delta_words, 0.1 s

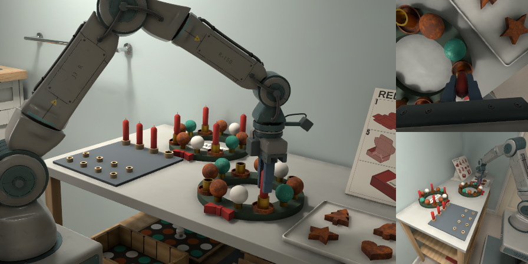R 167 413 1002, 1 100 0, 25 0 -97, 19. Base. Camera 491, 1 28 96, 100 -3 0

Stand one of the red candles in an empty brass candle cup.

R down 2 tipaway 0 open 13
